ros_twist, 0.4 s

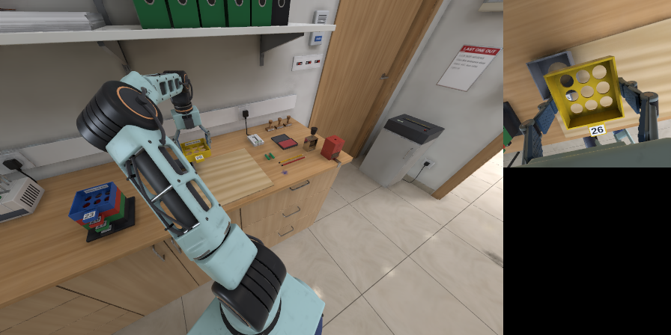R 549 -255 153, 1 -1 -100, -42 -91 0, 109. Base. Camera -28 69 597, 46 -58 -67, -78 -62 0

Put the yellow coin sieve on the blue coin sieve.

twist: {linear: {x: 0.012, y: 0.231, z: 0.034}, angular: {x: 0.00, y: 0.00, z: 0.00}}
gripper: {position: 0.100}
cmd_vel: {linear: {x: 0.000, y: 0.000}, angular: {z: 0.000}}
